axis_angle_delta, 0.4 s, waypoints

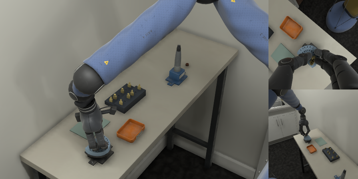R 670 197 93, 1 -22 -98, -77 62 -14, 6, tips 0 -15 177, 15 12 177, -15 14 178. Base. Camera -181 795 1126, 59 -52 -62, -67 -75 0

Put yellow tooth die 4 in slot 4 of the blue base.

position: 0.3 0.4 -0.4; rotation: -0.79 0.40 0.47 4.4; gripper: 0.0; thumb: 0.0 0.2 -0.1; index: 0.0 0.0 0.0; middle: 0.0 -0.4 -0.2
base: 0.0 0.0 0.0
